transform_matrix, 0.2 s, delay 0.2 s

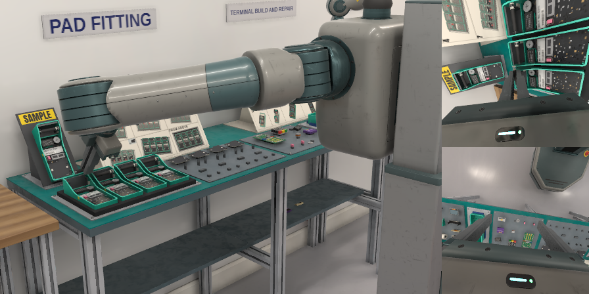R 437 -413 215, 0 0 -100, 0 100 0, 128. L 666 410 75, 62 -1 -79, -79 2 -62, 8. Base. Camera -617 1140 572, 69 -66 -30, -70 -72 -1
right matrix: -1.000 0.000 -0.002 0.437 0.000 1.000 0.002 -0.413 0.002 0.002 -1.000 0.215; gripper: 0.128
left matrix: -0.023 -0.786 0.618 0.666 -1.000 0.018 -0.014 0.410 0.000 -0.618 -0.786 0.075; gripper: 0.008
base: 0.000 0.000 0.000

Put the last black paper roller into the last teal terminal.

right matrix: -1.000 0.000 -0.001 0.437 0.000 1.000 0.001 -0.413 0.001 0.001 -1.000 0.215
left matrix: -0.025 -0.767 0.641 0.668 -1.000 0.018 -0.017 0.433 0.001 -0.641 -0.767 0.071; gripper: 0.005
